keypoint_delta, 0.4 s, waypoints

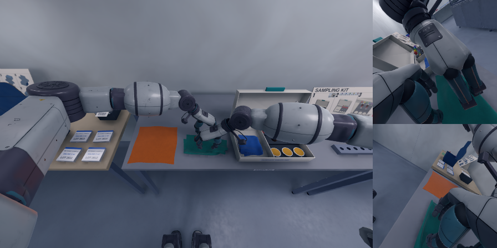R 113 602 345, 0 100 -1, -99 0 11, 46, tips 21 25 153, 30 91 155, 6 91 154. L 108 600 440, 0 100 1, -100 0 2, 46, tips 21 -25 153, 30 -91 154, 6 -91 155. Base. Head 0 50. Camera 671, 0 77 64, 100 0 0

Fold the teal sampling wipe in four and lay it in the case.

R494500502505500502495500498t500500500i500500500m500500500 L506500503495501503504500495t500500500i500500500m500500500 B500500500 E500500
